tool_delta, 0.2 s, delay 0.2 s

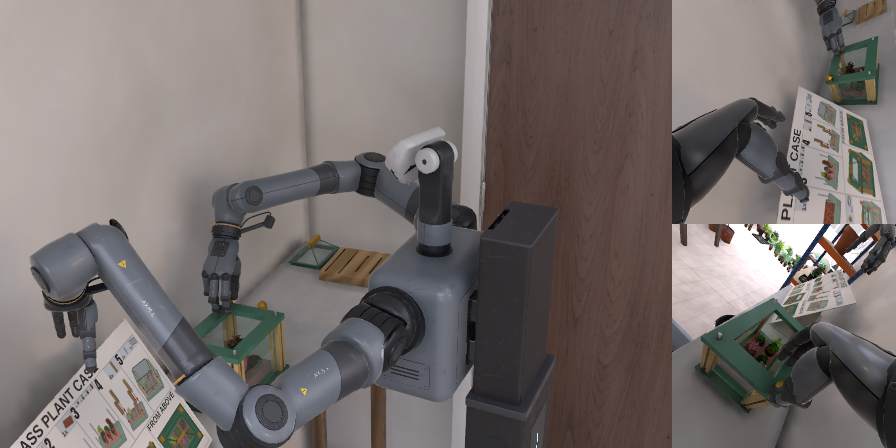R -257 840 1557, 0 100 1, -25 1 -97, 44, tips 17 13 124, 26 73 125, 6 73 125, -13 40 67. L -421 681 1124, 0 100 1, 37 1 -93, 96, tips 17 13 122, 29 -106 123, 6 -107 125, -18 -107 121. Camera 1015, -1 39 92, 100 3 0

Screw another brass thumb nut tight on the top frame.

R490520501500500500486t500515499i500500500m500500500r500500500 L499502501500500500500
